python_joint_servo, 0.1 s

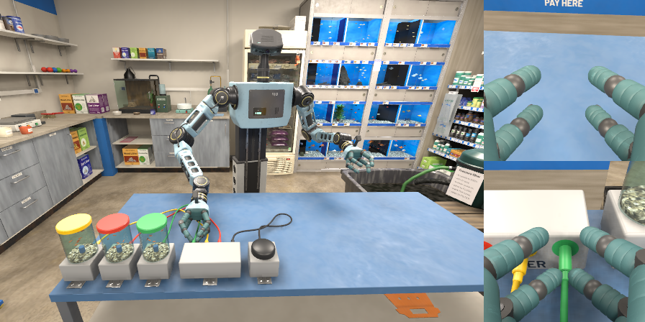R joints 4 49 -29 84 141 28 8, 583 -442 919, 91 -25 -34, -26 -96 0, 23, tips 19 -19 131, 19 20 131, -19 10 128, -19 -9 128. L joints -26 28 13 125 42 -30 79, 497 308 1043, 93 -20 -32, -21 -98 0, 36, tips 19 26 131, 19 -26 131, -19 -26 131, -19 26 131. Torso joints 820. Base. Camera 1199 -482 1411, -89 29 -35, 30 95 1
right.servo_j([0.075, 0.858, -0.497, 1.463, 2.456, 0.483, 0.144])
right.gripper.move(0.023)
right.move_thumb(0.019, -0.019, 0.131)
right.move_index(0.019, 0.020, 0.131)
right.move_middle(-0.019, 0.010, 0.128)
right.move_ring(-0.019, -0.009, 0.128)
left.servo_j([-0.461, 0.492, 0.226, 2.189, 0.728, -0.518, 1.382])
left.gripper.move(0.036)
left.move_thumb(0.019, 0.026, 0.131)
left.move_index(0.019, -0.026, 0.131)
left.move_middle(-0.019, -0.026, 0.131)
left.move_ring(-0.019, 0.026, 0.131)
torso.move(0.820)
base.move(0.000, 0.000, 0.000)

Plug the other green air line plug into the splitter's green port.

right.servo_j([0.053, 0.854, -0.483, 1.476, 2.424, 0.488, 0.164])
right.move_middle(-0.019, -0.014, 0.114)
right.move_ring(-0.019, 0.015, 0.115)
